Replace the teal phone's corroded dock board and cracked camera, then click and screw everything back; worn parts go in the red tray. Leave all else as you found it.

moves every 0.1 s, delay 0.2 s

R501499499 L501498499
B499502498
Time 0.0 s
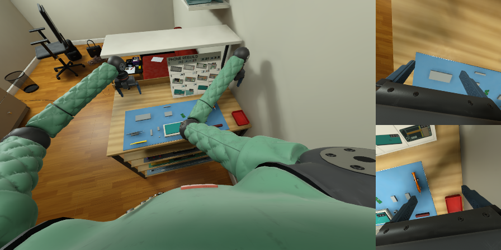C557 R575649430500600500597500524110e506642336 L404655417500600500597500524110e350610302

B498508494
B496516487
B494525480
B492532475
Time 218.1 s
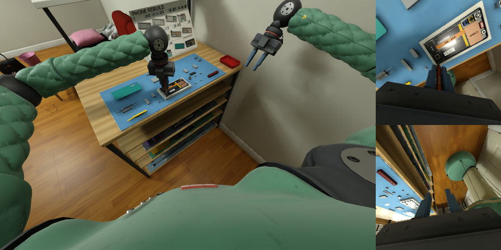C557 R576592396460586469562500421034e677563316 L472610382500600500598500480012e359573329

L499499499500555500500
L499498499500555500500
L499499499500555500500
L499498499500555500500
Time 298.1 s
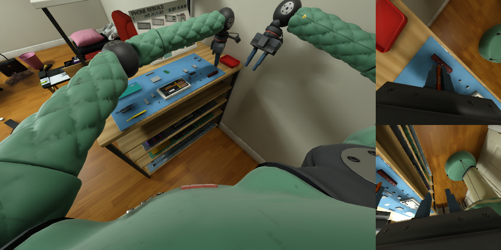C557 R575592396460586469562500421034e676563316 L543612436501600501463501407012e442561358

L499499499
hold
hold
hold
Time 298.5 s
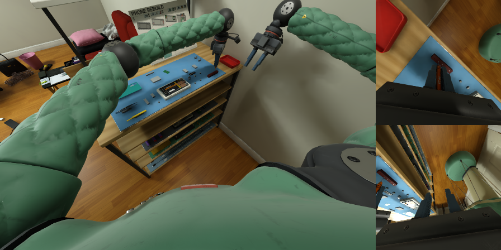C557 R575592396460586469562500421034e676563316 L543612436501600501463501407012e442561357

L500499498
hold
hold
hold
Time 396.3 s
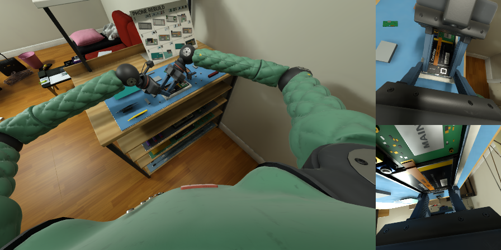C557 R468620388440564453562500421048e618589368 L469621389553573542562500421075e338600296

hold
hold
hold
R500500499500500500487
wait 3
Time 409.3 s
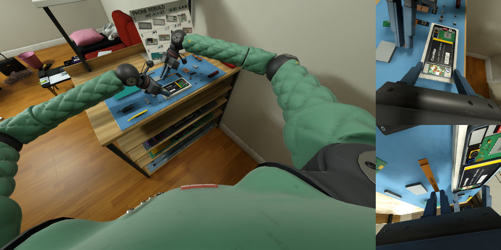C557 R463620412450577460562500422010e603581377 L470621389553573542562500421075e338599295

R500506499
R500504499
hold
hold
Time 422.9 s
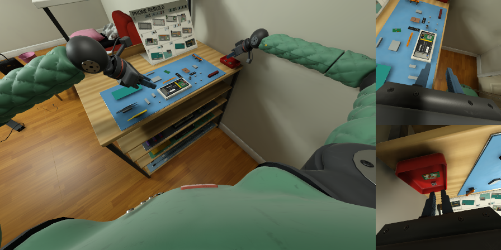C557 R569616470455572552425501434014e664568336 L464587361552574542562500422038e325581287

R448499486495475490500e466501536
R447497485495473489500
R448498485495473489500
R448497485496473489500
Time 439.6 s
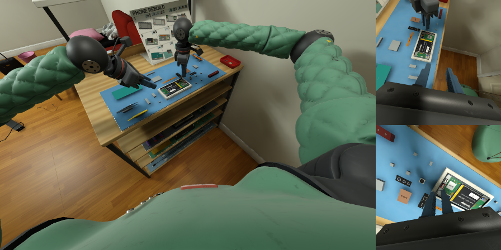C557 R497614414500600500492500400014e616559375 L464587361553574542562500422038e326581287

R514497512500466500500
R512498510500470500500
R509499508500476500500
R507500506500483500500
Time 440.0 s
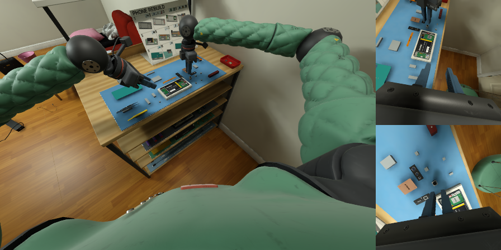C557 R503613420500600500543500410014e620557373 L464587361552574542562500422038e326581287

R504505503501490500500
R502509500501495500500
R501509499
R500505499
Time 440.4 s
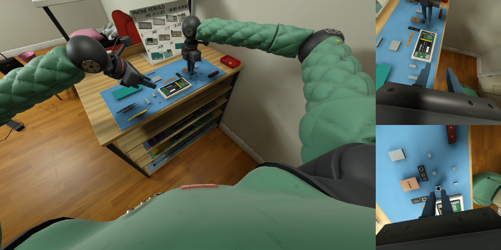C557 R505615423500600500562500422014e621558373 L464587361552574542562500422038e326581287

hold
R500499499
hold
hold
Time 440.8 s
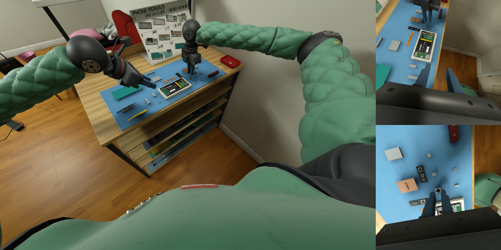C557 R505618423500600500563500422014e621559372 L464587361552574542562500422038e326581287

hold
hold
R499499499
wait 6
R500502499
R500505499
R500507499
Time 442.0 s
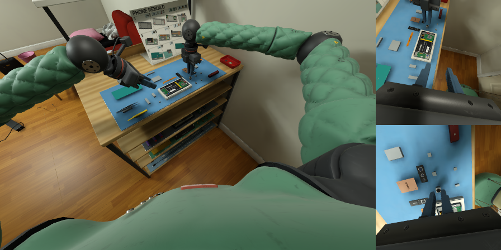C557 R505618423500600500563500422014e621559373 L464587361552574542562500422038e326581287

R500507499
R500505498
R500502498
R500500499
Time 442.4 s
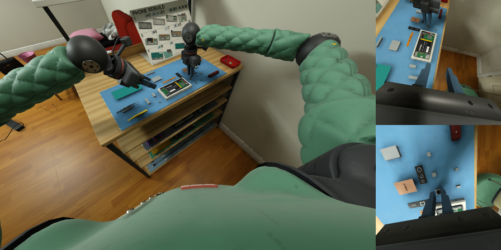C557 R505621423500600500563500422014e621561373 L464587361552574542562500422038e326581287

hold
hold
R500500499
R500501499
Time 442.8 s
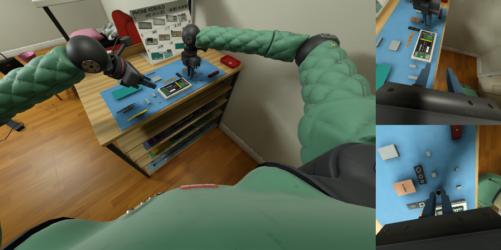C557 R505622423500600500563500422014e621561373 L464587361552574542562500422038e326581287

R500501499
R500501499
R500501499
hold
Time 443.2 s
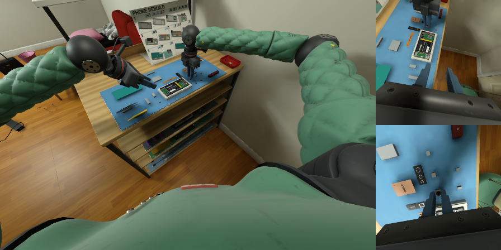C557 R505623423500600500563500422014e621562373 L464587361552574542562500422038e326581287

hold
R501499499500500500497
hold
hold
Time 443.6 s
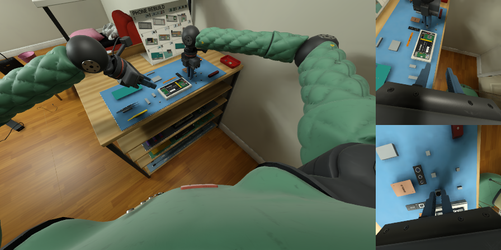C557 R505623423500600500563500422014e621562373 L464587361552574542562500422038e326581287

R500499499500500500497
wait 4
R500494499
R500488499
R497483497
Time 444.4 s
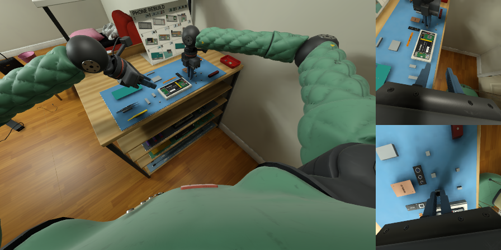C557 R505623423500600500563500422011e621562373 L464587361552574542562500422038e326581287

R493483495
R485488489
R478493485e481499509
R476496484e478500510
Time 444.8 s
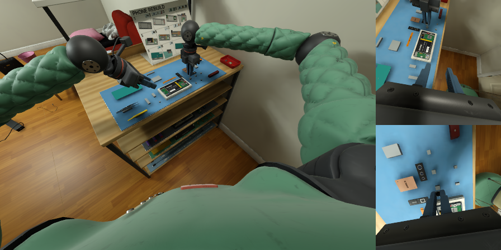C557 R503618422500600500563500422011e620560373 L464587361552574542562500422038e326581287

R478498485e480501509
R486503489
R492504494
R497505497
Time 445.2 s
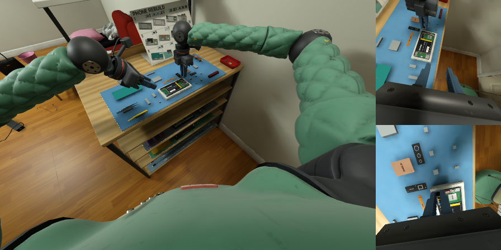C557 R494617416500600500563500422011e614559376 L464587361552574542562500422038e326581287

R499504498
R501502499
hold
hold
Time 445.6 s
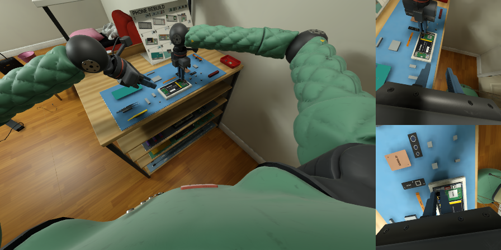C557 R491619414500600500563500422011e612560377 L464587361552574542562500422038e326581287

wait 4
R500500499
R500502499
R500503499
R500502499
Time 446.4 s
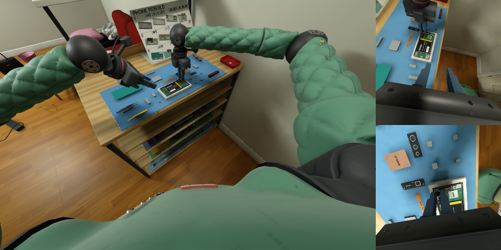C557 R492620414500600500563500422011e612560377 L464587361553574542562500422038e326581287

hold
R501500499
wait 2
R500501499
R500502499
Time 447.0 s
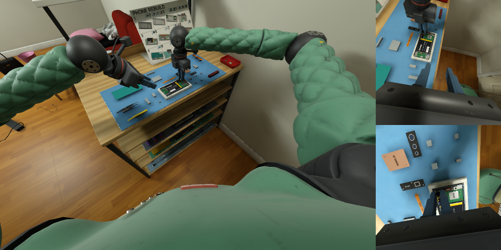C557 R491621414500600500563500422011e612561377 L464587361552574542562500422038e326581287

R500503499
R501504499
hold
R501505499
hold
R500504499
R500503499
R500501499
R500500499500501500500
R500499499
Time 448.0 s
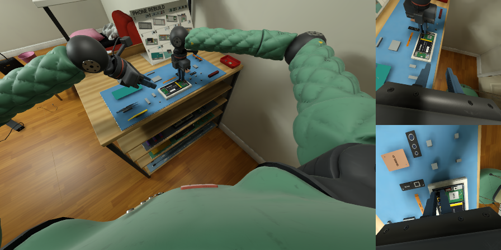C557 R491621415500600500563500422011e612561377 L464587361552574542562500422038e326581287

hold
hold
R500498499500500500504
hold
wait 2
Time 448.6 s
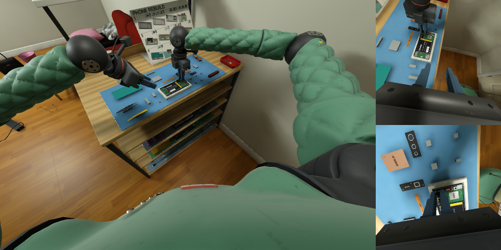C557 R492621414501600500562499422011e612561377 L464587361552574542562500422038e326581287

hold
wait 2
R501499499
hold
hold
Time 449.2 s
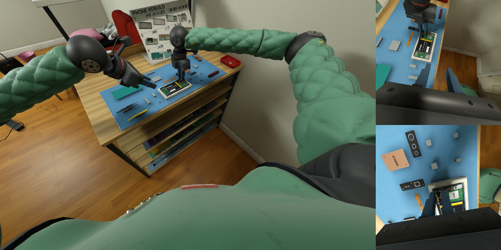C557 R492621414500600500562500422015e612561377 L464587361553574542562500422038e326581287

hold
R500493499
R500486499500500501500
R496484499498500503500
R490486498495500506503
R478490497491500512500
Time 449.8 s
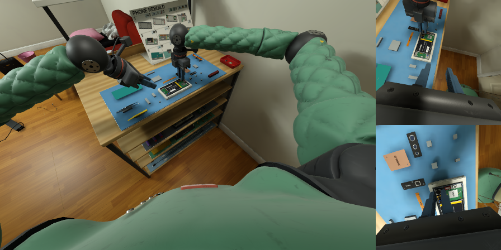C557 R491618414500600500562500422015e612560377 L464587361553574542562500422038e326581287

R467495497486500518500
R458497496482500523500
R454497496480500525500
R459497496482500523500
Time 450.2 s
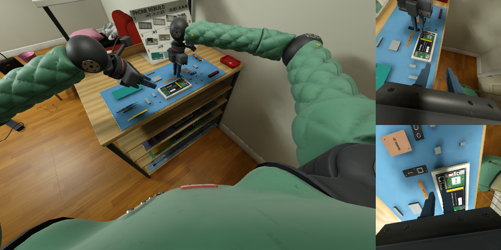C557 R482615413483598486562500422018e610564377 L464587361552574542562500422038e326581287

R469499496486500518500e483530500
R481506497492500512500
R490514498495500507500
R496518498
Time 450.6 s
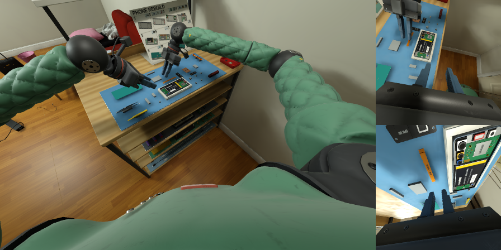C557 R466614412455581463563499422018e604578377 L464587361553574542562500422038e326581287

R499516499
R500511499
R501506499
R501502499
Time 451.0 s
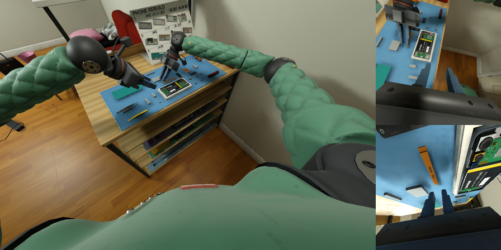C557 R463621412450577459563499422018e603584376 L464587361552574542562500422038e326581287

hold
hold
hold
hold
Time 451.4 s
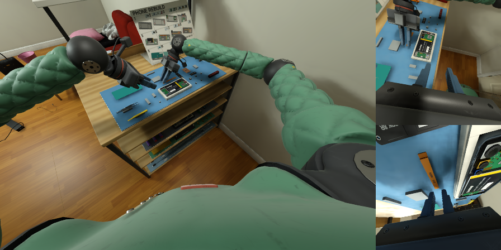C557 R463624412450577459563499422018e603585376 L464587361553574542562500422038e326581287

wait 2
R501501499500501501500
R501504500
R501505500
R500503499501500500500
hold
R501500499
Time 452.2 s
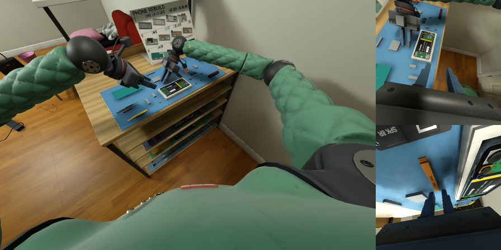C557 R463625412449576460562500421018e603586376 L464587361553574542562500422038e326581287

hold
hold
R501500499500500500497
hold
R500500499500500500497
